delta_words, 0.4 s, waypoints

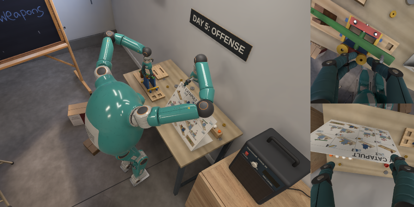R 254 866 888, -1 100 0, -64 0 77, 126, tips 0 -75 146, 12 74 147, -12 74 147. L -73 1025 1224, -2 100 2, 80 3 -59, 21, tips 0 19 145, 12 -20 147, -12 -19 146. Base. Camera 1204, 0 75 66, 100 1 0

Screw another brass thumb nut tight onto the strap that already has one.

R right 0i500500500m500500500 L left 1 down 1 near 1 cw 50 close 18t500493497i500506498m500505498 B500500500
